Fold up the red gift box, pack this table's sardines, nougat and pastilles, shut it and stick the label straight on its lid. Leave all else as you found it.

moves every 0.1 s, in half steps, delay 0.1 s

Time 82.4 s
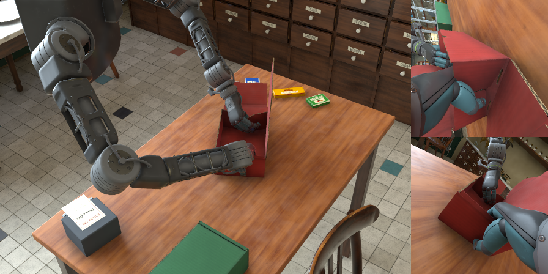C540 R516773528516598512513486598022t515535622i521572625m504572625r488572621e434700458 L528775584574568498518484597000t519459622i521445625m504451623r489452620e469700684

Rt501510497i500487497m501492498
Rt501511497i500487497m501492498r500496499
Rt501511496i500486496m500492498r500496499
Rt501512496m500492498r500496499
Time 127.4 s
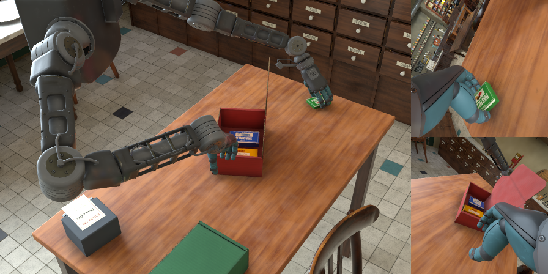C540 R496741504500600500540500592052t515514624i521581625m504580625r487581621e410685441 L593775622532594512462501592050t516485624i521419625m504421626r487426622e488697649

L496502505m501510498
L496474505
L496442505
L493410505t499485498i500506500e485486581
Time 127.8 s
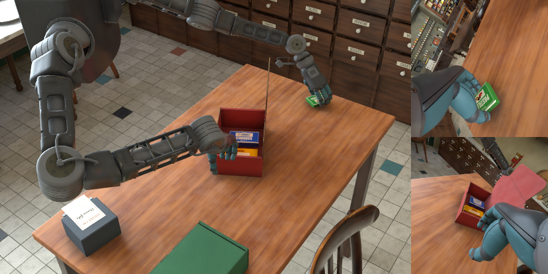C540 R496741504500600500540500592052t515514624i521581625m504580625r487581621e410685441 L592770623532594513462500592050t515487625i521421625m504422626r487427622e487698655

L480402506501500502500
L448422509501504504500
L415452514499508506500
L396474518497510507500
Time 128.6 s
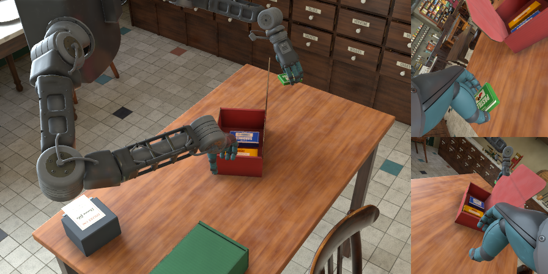C540 R496741504500600500540500592052t515514624i521581625m504580625r487581621e410685441 L559751628526596509472498596050t515487625i521421626m504422626r487426622e467692693

L393488513498512508500
L393488500497512509500
L397486481498514511500
L407486457498518511500
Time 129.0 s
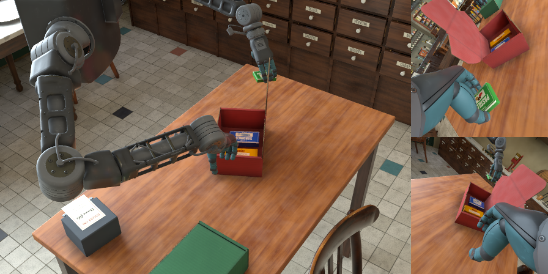C540 R496741504500600500540500592052t515514624i521581625m504580625r487581621e410685441 L536748628521598506481498598050t515487625i521421626m504422626r487426622e456686704

L418486437498518511500t501485498r500502499
L428488423497518514500
L437490412497518514500
L452492402499518513500
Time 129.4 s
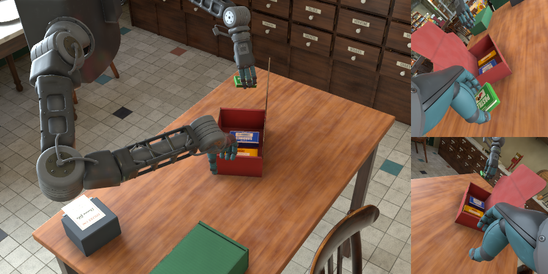C540 R496741504500600500540500592052t515514624i521581625m504580625r487581621e410685441 L520746612513599503494498600050t516487625i521421626m504422626r487427621e458688702

L463496397498518511500
L478498394498516511500
L488500391500514510500e556538423
L496500389498514508500
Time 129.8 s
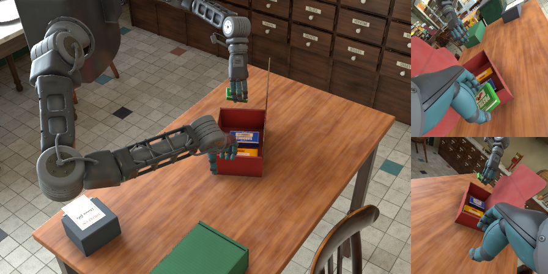C540 R496741504500600500540500592052t515514624i521581625m504580625r487581621e410685441 L514745590505600501507499600050t516487625i521421626m504422626r487427621e468697688

L498508395498514504500
L504538417496510488500
L510568444495506472500
L513592474492504460500
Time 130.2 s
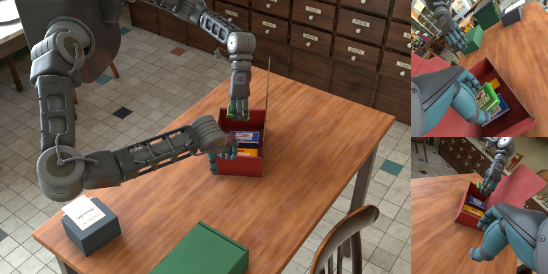C540 R496741504500600500540500592052t515514624i521581625m504580625r487581621e410685441 L515753572512599499514499599050t516487625i521421626m504422626r487428621e473704674

L516598491491502455500t499485498
L509580503495500467500
L503550505497500485500
L504524502
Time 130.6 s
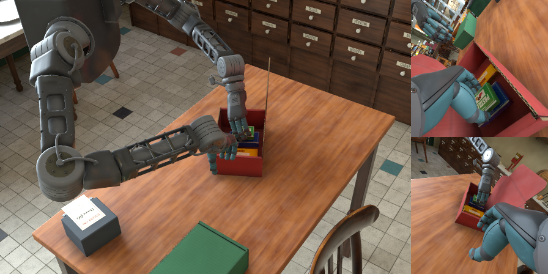C540 R496741504500600500540500592052t515514624i521581625m504580625r487581621e410685441 L518769570533594495515500599050t516487625i521421626m504422626r487428621e467710674

hold
hold
hold
R514490495513512508500t500505500i500495500m500495500r500495500 Lt500492499i500503499m500504499
R526478489525526519500 Lt501500500i500501500m500501500
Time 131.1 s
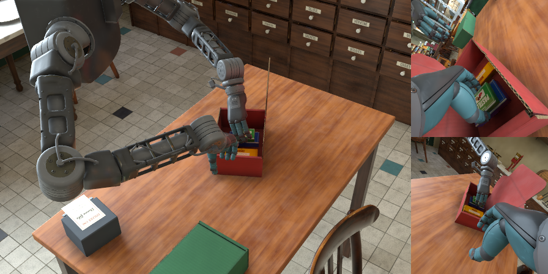C540 R496741504500600501541500591051t515514624i521581625m504580625r487581621e410685441 L518770570533594495515501599050t516487625i521421626m504422626r487428621e467710674

R534472486530532523500i500495500r500495500 Lt500502500i500498500m500498500r500498500
R534474486530530523500t500503500i500496500m500495500r500495500 L500496500t500504500i500496500m500496500r500495500
R533476487530530523500t500503500i500496500 L495466493502500506500t499509500i500490500m500489500r500489501
R531476486530530523500i500496500 L491428484502500518500t499507500i500492500r500485501
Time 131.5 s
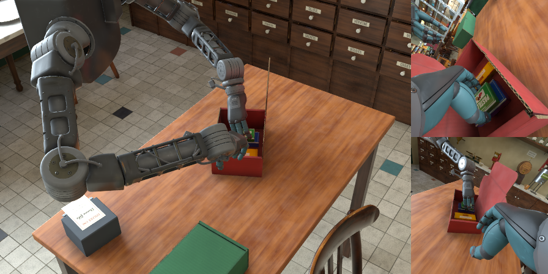C540 R503736502486596524561489579040t515519624i521574625m504573625r487574621e413687442 L518769571533594495515500599056t516490625i521418625m504418626r487425621e468710674

R533476485529532521500i500499500m501500500 L488402482505498535500t499504500i500495500m500494500
R533476487529532521500t501511498i500494499m500497499 L482394488508496548500m500499500
R531476488532532522500t500503500i500498500m500499500e507502503 L485390496506482540500t500499500m500501500
R530478487532530522500t500510498i500494499m500496499 L488388501501464526500m500501499
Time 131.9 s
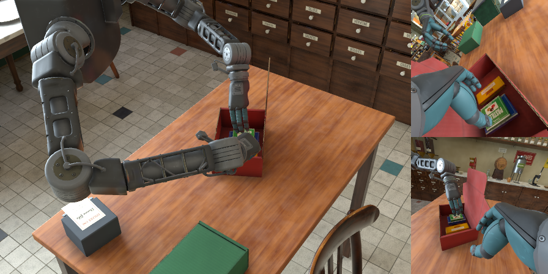C540 R509730500480585548579485560030t516525623i520570625m504570625r487572621e414688443 L514749568508600499512500599069t515496625i521411626m504411626r487412622e476704671

R529478485529530521500t499496502i501502501m500501501 L493388505499450513500
R528478488529530521500 L496388505501442504500
R529478490530530523500i500504501 L501386504500438500500e520470508
R528478488530530523500m500501500 L501386504500438500500e525468497
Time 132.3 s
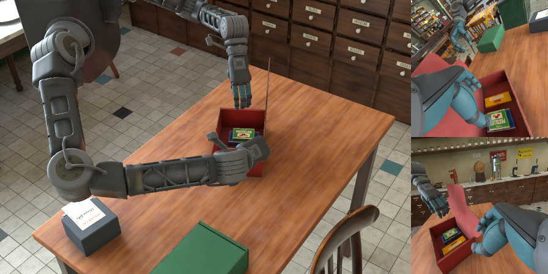C540 R515725498480569570592488538032t515524625i521570625m504570625r487572621e415690444 L512725568500600500476500597068t515495625i521411626m504412625r487412622e479698673

R528478488529532521500t500499500 L501386504497438499500e530468484
R528480488529532521500 L505392497497438499500
R528482495530530523500 L525412476498438501500
R529486507529528521500 L548434453500442500500
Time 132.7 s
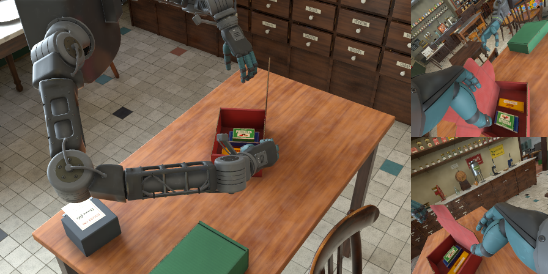C540 R522720497489549586599498514034t515522625i521571626m504571625r487572621e414691444 L513702568500600499436501577068t515495625i521411626m504412625r487412622e486692666

R525502533520522515500 L567458435500446500500
R517518561510512508500 L576474426500450500500
R513526571504504502500 L579482424500452500500
R511524565e519514514 L580486426499456498500e523458399
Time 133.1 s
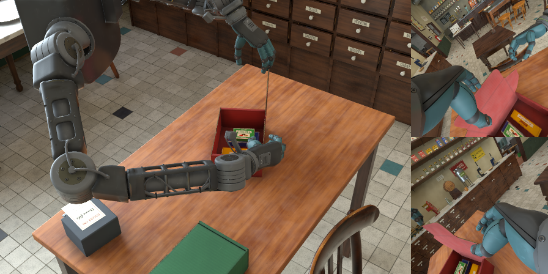C540 R527720505496537593600507502034t515522625i521571626m504571625r487572621e416695447 L527694555499600500412499547068t515495625i521411626m504412625r487412622e495685644

R509524559 L578494427499468498500e521442420
R508522558 L576502433501482497500e514446435
R508524558 L566518445
R508522558 L550534453
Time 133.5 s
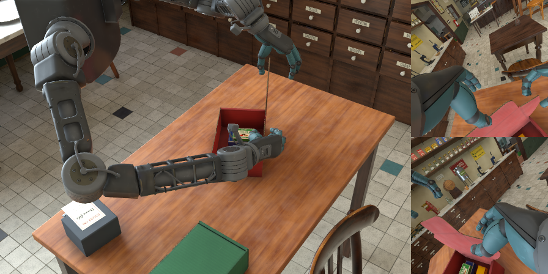C540 R529725518496537593600507502034t515522625i521571626m504571625r487572621e420698450 L544692540500600500404500528068t515495625i521411626m504412625r487412622e497676628

R507524556 L522554468
R507522553 L496562483
R504514534 L489546495
L494518499
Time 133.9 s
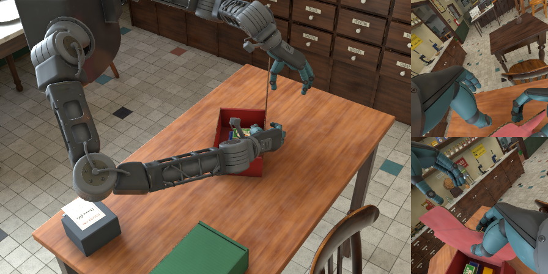C540 R530730529496537593600507502034t515522625i521571626m504571625r487572621e424701454 L547703534500600500404500528068t515495625i521411626m504412625r487412622e496680625

hold
hold
hold
hold
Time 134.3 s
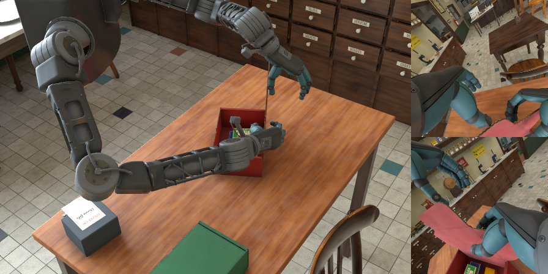C540 R530730530496537593600507501034t515522625i521571626m504571625r487572621e424701453 L547704534500600500404500528068t515495625i521411626m504412625r487412622e496680625

R500500500t500507500i500494500m500495500r500495500
hold
Ri500494500m500495500r500495500
Rt500506500i500494500m500495500r500495500
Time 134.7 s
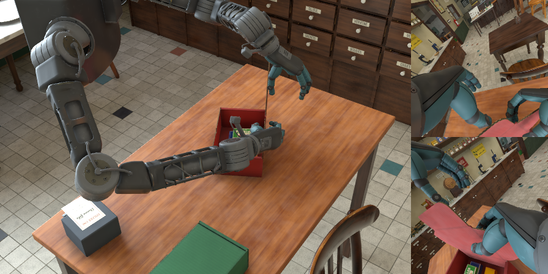C540 R530730530496537593600507501024t515528625i521566626m504567625r487568621e424701453 L547704534500600500404500528068t515495625i521411626m504412625r487412622e496680625

Rt500505500i500494500m500495500r500495500
Rt500506500i500494500m500495500r500495500
Rt500506500i500494500m500495500r500495500
Rt500506500i500494500m500495500r500495500
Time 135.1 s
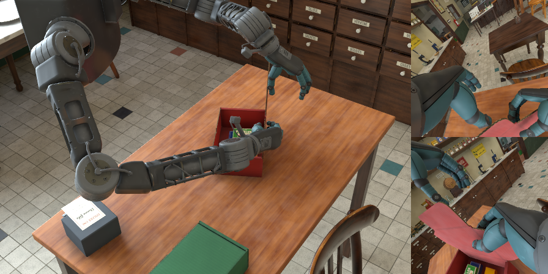C540 R530730530496537593600507501011t515534625i521559626m504561625r487562621e424701453 L547704534500600500404500528068t515495625i521411626m504412625r487412622e496680625

Rt500506500i500493500m500495500r500495500
Rt500506499i500493499m500495500r500495500
Ri500497499m500495500r500495500
Rt500502499m500495500r500495500
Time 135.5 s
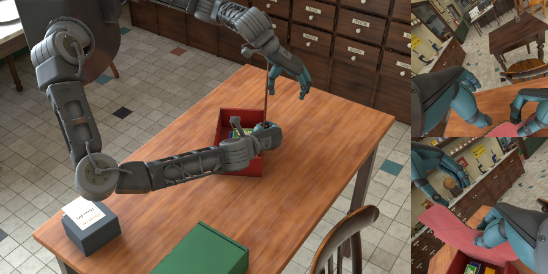C540 R530730530496537593600507501001t515539625i521554626m504555626r487556622e424701453 L547704534500600500404500528068t515495625i521411626m504412625r487412622e496680625

Rt501514495i499491497m500498498r500493500
Rt503526489i499484494m500495496
Rt505535482i498479491m501493495r501495498
Rr502493497
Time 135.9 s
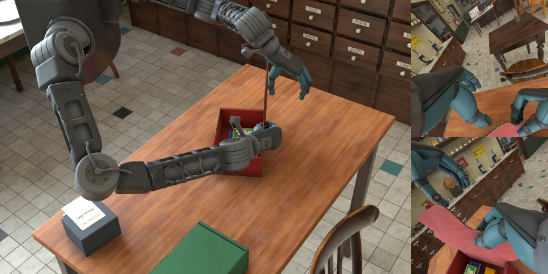C540 R530730530496537593600507501000t515540625i522552626m504553624r487552623e424701453 L547704534500600500404500528068t515495625i521411626m504412625r487412622e496680625

R500502500t504534483i497481491 L494500502
R500506500r501494497 L485500503
Rm500494497 L472500505
R498506501r501494497 L458504507499500498500
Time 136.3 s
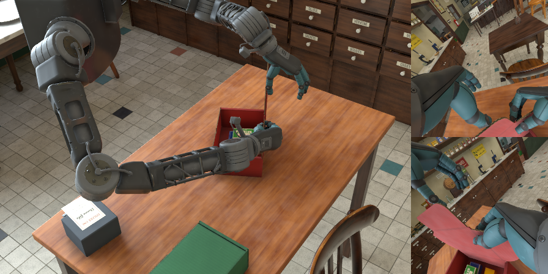C540 R531730530496537593600506501000t516540625i523552626m505552624r487551622e424701454 L544704535500600500404500528067t515494625i521411626m504412625r487412622e496681626

L448510506497500495500
L445520509497500492500e495522525
L447530507498500489500t501505499e494524526
Rm500496498 L454540507497500485500t501508499e490530528
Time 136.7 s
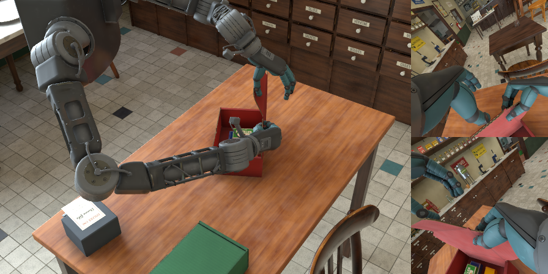C540 R530730530496537593600506502000t516539625i523551626m505552624r487551622e424701454 L534706536506600498404506528062t514488625i521411626m504412625r487412622e495685631

L461548507495500482500t501510499e488534528
L470552506494500477500t501511500
L481552504492500474500t501511500
L489550502491500472500t501511500
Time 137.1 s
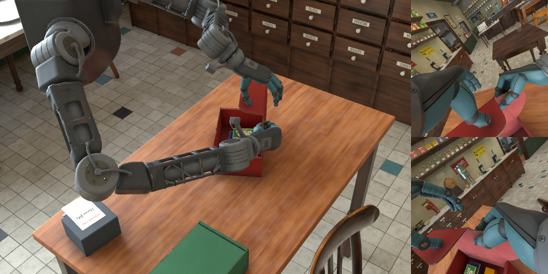C540 R530730530496537593600506502000t516539625i523551626m504552624r487551622e424701454 L529715537522597493406523527066t515493624i521411626m504412625r487412622e492692637

L497544502491500472500
L503536501492500474500
L507528500494500477500
L509520499496500481500t501500500
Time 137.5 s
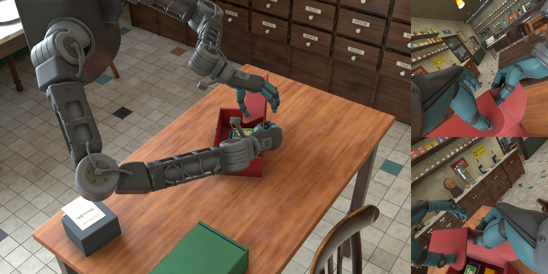C540 R531730530497537593600506501000t516539625i523551626m504552624r487551622e424701454 L529722537538592488412540525074t515501624i521411626m504412625r487412622e489696640

R498504501 L504502499498500494500t501499500
R498500501 L494476502503500512500t501497500e509482496
R498498501 L497450502508500526500t501496500e517468486
Rm500496498r501493496 L511432498509500528500t500495500e520460476
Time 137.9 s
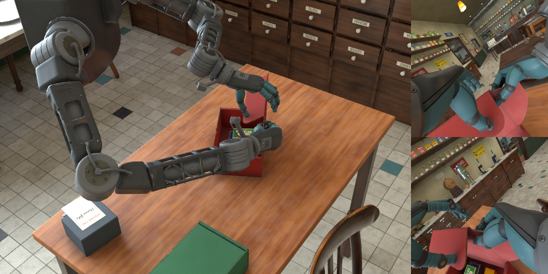C540 R531730530496537593600506501000t516540625i523552626m504553624r487552622e424701454 L529718537533594490410534526073t516500624i521411626m504412625r487412622e491694639

L515442497508500522500t500495500e517468479
L509470499
hold
L500500500500500500500t499499501
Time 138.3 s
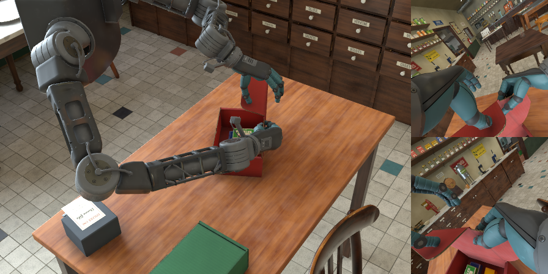C540 R530730530496537593600507501000t516540625i523552626m504553624r487551622e424701454 L530710537524597493407525527068t516495624i521411626m504412625r487412622e493689637

hold
hold
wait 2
R501498502i496481491m500497499 L499502498
Lt500501499
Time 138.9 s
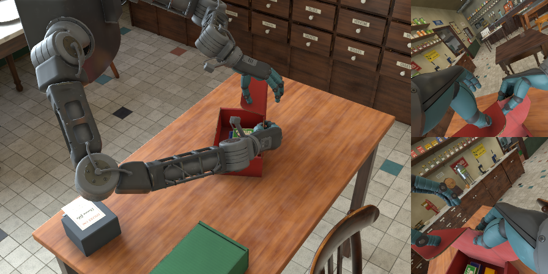C540 R530730530496537593600507501000t515540625i523551626m504553624r487551622e424701454 L530710537524597493407525527068t515494625i521411626m504412625r487412622e493689636

hold
hold
hold
Rt503527488i497485493r501494497 L496482537505522511500t500493500i500505500m500506500r500506500
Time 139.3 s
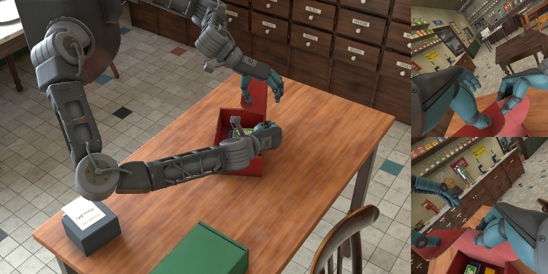C540 R531730530496537593600507501000t515540625i522552626m504553625r487552622e424701454 L530710537524597493407525527068t515494624i521411626m504412625r487412622e493689636

Rt501509497i499495498m500499500r501498499 L493466575511544519500t500488500i500511500m500512500r500511500
Rt500499500i501501500m500501500r500501500 L502468598514554520500t500494500i500511500
R498498497t501497500i502503500m500503500r500504500 L509482594516556516500t500495500i500504500m500505500r500505500
R492486464t500495500i501505500m500505500r500504500 L513494590516556513500t500501500i500501500r500502500e486468597
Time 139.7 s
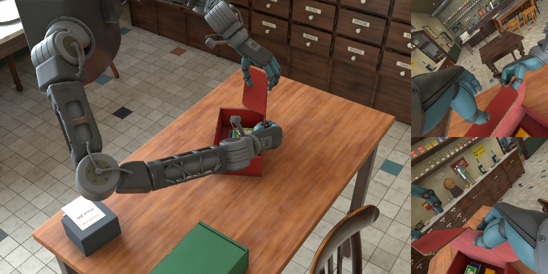C540 R530730530496537593600507501002t515537625i522554626m504554625r487553622e424701453 L529705554509599496420510559048t515486624i521422626m504423625r487422622e492685657

R488474433499500498500t500484499i501516499m500516500r500514500 L517498592516556513500t501492500i499504500m500501500
R485468418t500479499i500521499m500521500r501517500 L519500591516556513500t500497500i500503500
R485468418498498497500t500484499m500516500 L518502590518556512500t501492499i500505499m500503499
R486468427492488491500t500492500i499509500r500510500 L518502590518556512500t500501500i500499500m500501500
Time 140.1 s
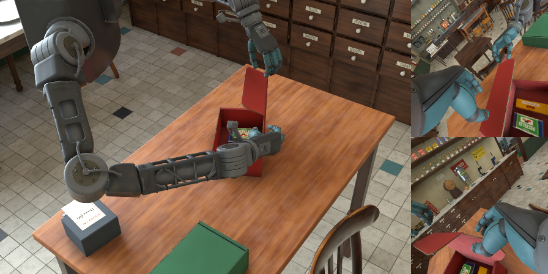C540 R528724515497538592600505501040t515519624i522573625m504574625r488570622e418697449 L533705573501600505450496586041t515481624i521425625m504424625r487423622e489679673

R488470440481478486500i499503500r500507500e501474484 L517502588517558510500i500499500
R493476461471470479500m500501500e518474490 L514506580513558501500m500499501
R497484478466464475500 L512514570510558490500
R497488488463462474500 L507522556505554482500
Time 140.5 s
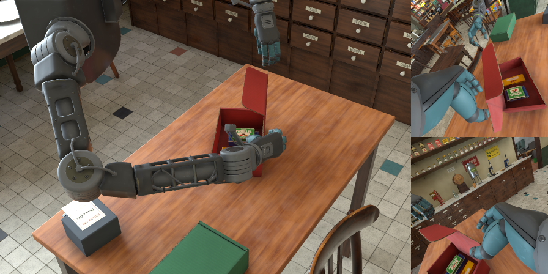C540 R525719505486555582597493522045t515517625i521576625m504576625r488576622e420692447 L536706590505599513489487599043t515482624i521424625m504424625r487423622e486677680

R496488491460462474500 L505526543500552476500
R493486490460462474500 L503530532496550469500
R493486490462460473500 L503532529493550466500
R494488492463462474500 L503532529493548466500
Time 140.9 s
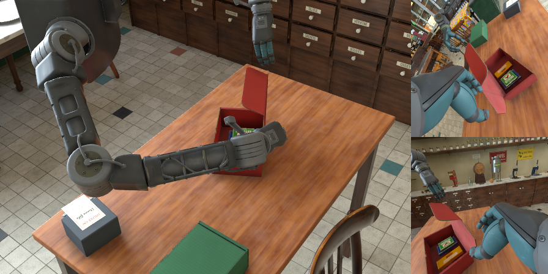C540 R524717502479579558585486551045t515517625i521576625m504576625r488577622e427689447 L538712598530595505522488597043t515482624i521424625m504424626r487423622e479679688

R494488492463462474500 L502532528492548467500
R492488491462462473500 L504532527492548467500
R492488491462460473500 L505534528491548465500
R490490492460462474500 L505532528491548465500
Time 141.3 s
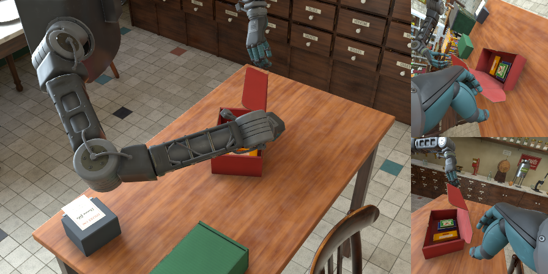C540 R523716499484595528564489576045t515517625i521576625m504576625r488577622e431685447 L539718603552584485550485585043t515482624i521424625m504424626r487423622e471681695

R490490492463462474500 L505534528493548466500
R490494492465460473500 L506534530493548466500
R491496494468460471500 L508534529491550465500
R493502497473460468500e490486490 L508534529491550465500
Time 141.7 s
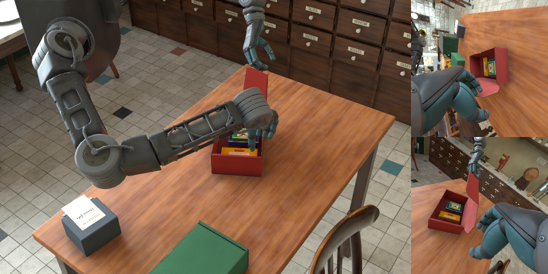C540 R521714496500600500539500592045t515517625i521576625m504576625r488577622e432682446 L541724608562568460571473565043t515482624i521424625m504424626r487423622e464683700

R494506499478458464500 L508532526492544467500
R497510502482456464500 L504520517495528479500
R497516507488454465500
R500520507492454464500
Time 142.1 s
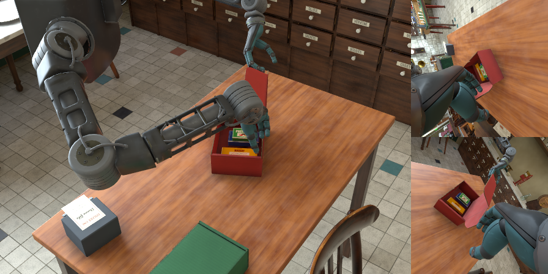C540 R521716496527596491508507599045t515517625i521576625m504576625r488577622e428681445 L542728612562556445578464551043t515482624i521424625m504424626r487423622e462685701

R500522507494452463500
R502522506496452462500
R503522508497452463500
R503522508494454463500
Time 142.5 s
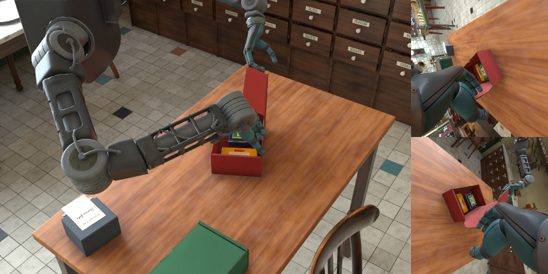C540 R523720498553584502476513596045t515517625i521576625m504576625r488577622e424684444 L542728612562557445578463551043t515482624i521424625m504424626r487423622e462685701

R503524508494454463500
R503524505496452462500
R505524504496452462500
R505524507494452463500
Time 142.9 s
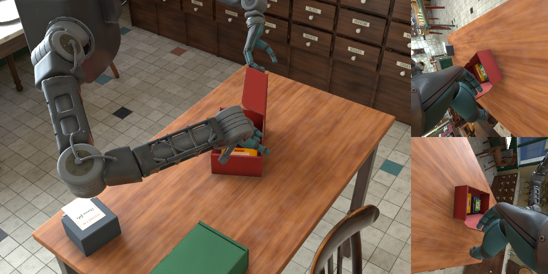C540 R524725500571568521450526583045t515517625i521576625m504576625r488577622e421688444 L542728612562557445578463551043t515482624i521424625m504424626r487423622e462685701

R505522507493456466500
R504512502497472478500
R503506501
hold
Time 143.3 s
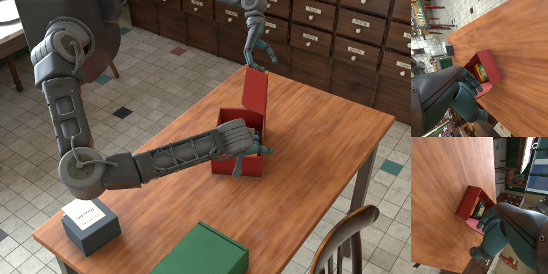C540 R525727501575556535439537570045t515517625i521576625m504576625r488577622e421690446 L542728612562557445578463551043t515482624i521424625m504424626r487423622e462685701

hold
R499518523500502500500t500506500i500496501m500496501r500495500e501502502 L500520478499502498500t500496501i500505500m500506500r500506500
R498538543 L498538458499504498500
R500542546500502500500t500506500i500495500m500495500r500495500 L494542453t500495500i500505500m500506500r500506500
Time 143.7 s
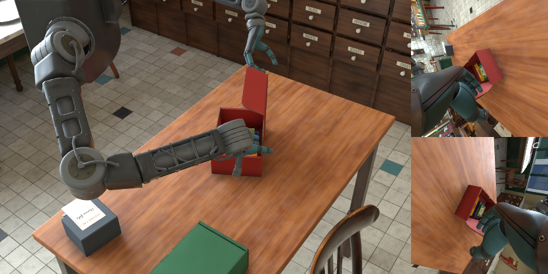C540 R525731506575556535440537571038t515521625i521574626m504574626r488573622e421691447 L542732607561556444579463550037t515480625i521428625m504428626r487427622e463688698

R504534538t500505500i500493500m500494500r500495500 L495534465502502499500t500495500i500505500m500506500r500506500
R507530534t500505500i500493500m500494500r500495500 L496530469t500495500i500505500m500506500r500506500e511512485
R503528529t500504500i500494500m500495500r500495500 L496526469500500500500t500495500i500505500m500506500r500506500
R502518518t500505500i500493500m500494500r500495500 L498516480t500495500i500505500m500506500r500506500
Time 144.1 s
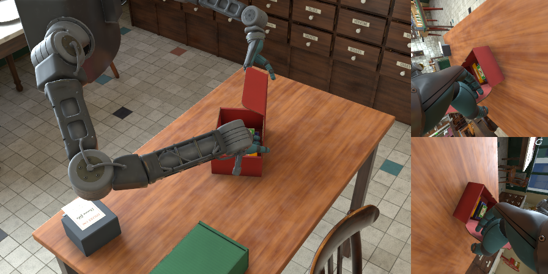C540 R526738513575556534440537571025t515526625i521566626m504567626r488567622e424696450 L541739600561556444579463549025t515474625i521433625m504435626r487434622e466691694

Rt500505500i500493500m500494500r500495500 Lt500495500i500505500m499500500r500506500
Rt500505500i500493500m500494500r500495500 Lt500495500i500505500r500506500
R497500502500502500500t500500499i500493500m500494500r500495500 L497500499500498500500t500500499i500505500r500501500
R484500509503516505500i500493499m500499499r500495500 L483500497497484507500i500506500m500499500
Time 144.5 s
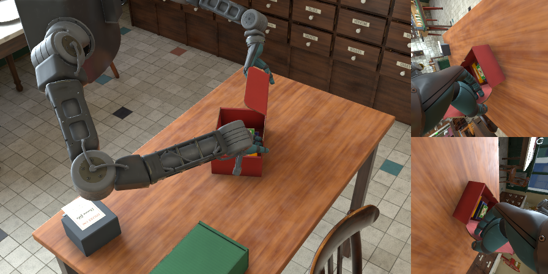C540 R526739514576556534441537572015t515529625i521558626m504561626r488561622e424696450 L541739599561556444579463549019t516471625i521439626m503435626r487438623e466692694

R471500515510532510500i500493499r500495500 L467500494496468512500i500506500
R464498522511540512500t500508499i500497499m500498499r500492500 L460500491495460513500t499500500i500506500
R467498525511540512500t501516497i499495498m501495499r500498499 L459500487493460515500i500506500
R472498529512540511500t502524493i499492496m501493498r500496498 L463500482492460513500t500495499i500502499m500502499r500502499
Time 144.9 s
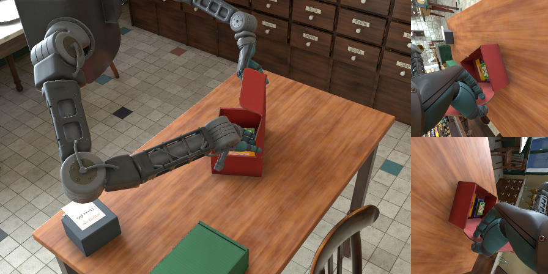C540 R520739517577561517459528587010t516530624i521551625m504558625r487557623e417695447 L534740598568561459567472569020t515475625i521446626m504435626r487439622e461690699

R475500531514540510500t502523493i499492496r500495498 L465500478491458511500t501486497i499505497m500504499r500503499
R481500532513540505500t501518494i499491496m500495498r500496499 L470498474490458510500t501478494i499508496m501506498r500503499
R487500531512540504500t501515495i499490496m500497499 L478498471488458508500t501478493i499508496m501506498
R493500532512542504500t501516494i499489495m500497499r501497499 L484498470490458507500t501483494i500507497m500505498r500502499
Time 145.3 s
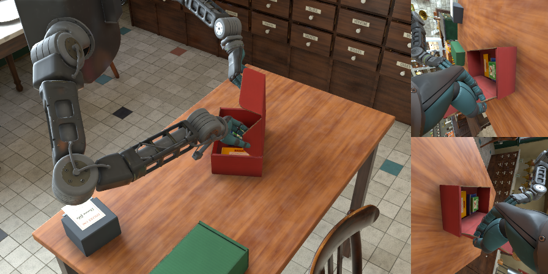C540 R515739523577564501484518597000t516537623i520550624m504553623r487554621e413696447 L528740594573564476545482588004t516465623i520451624m504441624r487442621e458691700

R494500533511542502500t501517494 L485498471489458505500t501485495i500509496
R495502532510542500500i500489495 L488498472489458502500
R499502530511542498500t502517494i501488495m500498500r500499500 L491500472490458500500i499510496m500502500
R500504529511544495500 L492502471489456498500t500485495i498511496
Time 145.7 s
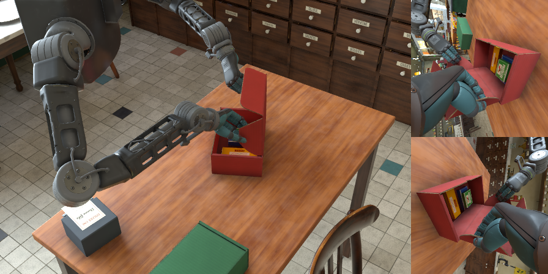C540 R514739529574565483514510599000t515537623i521550624m504552623r488553621e410707454 L525740589576565493518490598002t517464623i522451624m504444623r487443620e454703695

R498508526509540492500 L492506474488458494500m500502500
R485522517505528479500 L483518485488472479500t500484495i498512495m500502500
R474536508499514467500 L473530499489488466500i498513495m500502500
R466548504492502460500 L468544507493498458500
